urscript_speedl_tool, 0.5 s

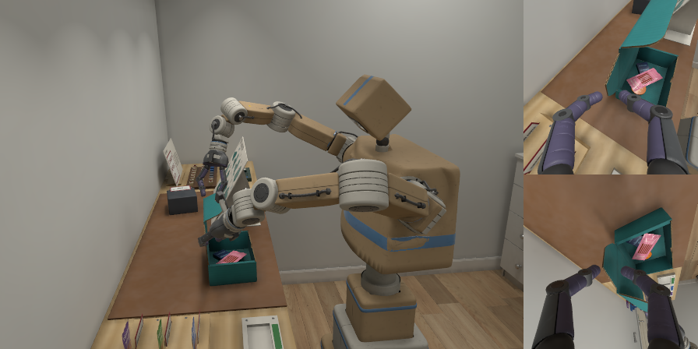R -191 492 1351, -19 88 -43, 91 0 -41, 30, tips 0 -24 146, 0 23 146. L -145 506 1023, -45 64 62, 81 0 59, 24, tips 0 20 146, 0 -20 146. Base. Camera 693, -1 30 95, 100 3 0

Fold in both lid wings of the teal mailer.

speedl(in_tool([-0.006, -0.005, 0.092, -0.01, 0.00, -0.04]), a=5) # right
rq_move(194) # right
set_thumb([0.000, 0.000, 0.000]) # right
set_index([0.000, 0.000, 0.000]) # right
speedl(in_tool([-0.003, 0.004, 0.085, 0.04, 0.00, -0.03]), a=5) # left
rq_move(207) # left
set_thumb([0.000, 0.000, 0.000]) # left
set_index([0.000, 0.000, 0.000]) # left
set_base([0.000, 0.000, 0.000])
